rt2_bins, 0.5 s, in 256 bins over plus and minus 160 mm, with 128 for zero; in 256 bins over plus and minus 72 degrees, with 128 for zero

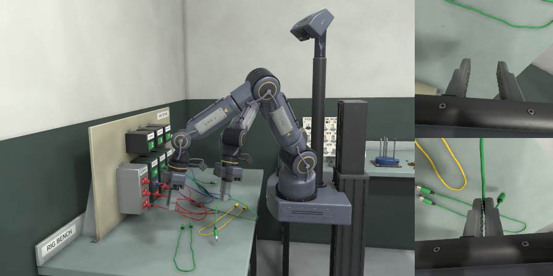R 324 301 150, 14 15 -98, -73 68 0, 3. L 485 432 164, 20 9 -98, -42 91 0, 34. Base. Camera 137 1500 574, 20 -97 -16, -98 -20 -2

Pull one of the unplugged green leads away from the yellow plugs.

0 113 140 72 128 128 174 245 128 128 128 128 128 128 176 128 128 128
